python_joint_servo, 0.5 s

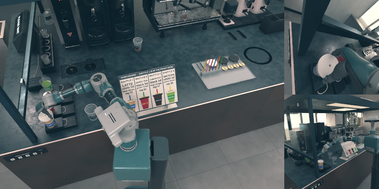R joints 86 60 -97 80 59 -57 59, 652 -391 171, -1 1 -100, 90 -44 -1, 85, tips 14 -4 125, 23 96 126, 6 96 126, -10 43 56, -22 42 51. Torso joints 844. Base. Camera -17 483 1438, 1 -64 -77, -100 -1 0
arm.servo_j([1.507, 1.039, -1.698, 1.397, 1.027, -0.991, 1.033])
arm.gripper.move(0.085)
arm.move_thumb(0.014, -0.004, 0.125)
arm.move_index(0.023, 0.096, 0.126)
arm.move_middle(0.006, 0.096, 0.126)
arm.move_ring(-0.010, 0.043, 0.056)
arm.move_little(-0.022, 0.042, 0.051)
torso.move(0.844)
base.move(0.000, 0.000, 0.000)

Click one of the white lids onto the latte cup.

arm.servo_j([1.461, 1.024, -1.701, 1.371, 1.001, -0.948, 1.054])
arm.gripper.move(0.071)
arm.move_thumb(0.017, 0.047, 0.121)
arm.move_index(0.021, 0.069, 0.126)
arm.move_middle(0.006, 0.072, 0.123)
arm.move_little(-0.021, 0.041, 0.051)
